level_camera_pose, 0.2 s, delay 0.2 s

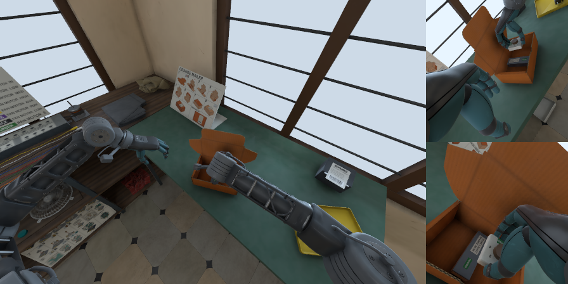R 34 570 323, -1 100 0, 24 1 97, 50, tips 14 10 124, 21 76 125, 4 76 125, -13 76 121. L -239 497 328, 0 100 1, -91 0 -42, 60, tips 14 -10 124, 21 -84 125, 4 -84 125, -13 -84 121. Base. Camera 676, 0 76 65, 100 0 0
R509642331499600500524501597050t500500500i500500500m500500500r500500500 L440624332500600501409500458060t500500500i500500500m500500500r500500500 B500500500

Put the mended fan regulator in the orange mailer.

R490644336498600499525501597035t500525496i500486497m500492498r500497500 Li500501500
